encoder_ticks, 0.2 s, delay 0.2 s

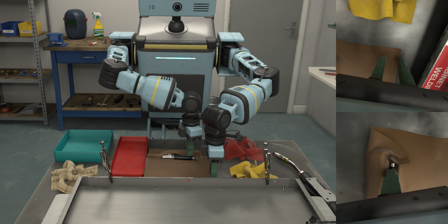R joints 112 1 -107 89 -90 73 -24, 429 64 34, 1 0 -100, 93 37 1, 0. L joints 107 21 -98 68 -91 80 -42, 597 139 42, 0 0 -100, 100 0 0, 29. Torso joints 445. Base. Camera 1607 13 659, -93 -3 -36, -3 100 1
3320,2061,834,3055,1021,2879,1772,0,3267,2281,933,2818,1017,2953,1565,29,445,0,0,2048

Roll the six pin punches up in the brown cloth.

3327,2112,828,3106,1013,2875,1773,0,3268,2281,932,2818,1017,2953,1566,29,445,0,0,2048
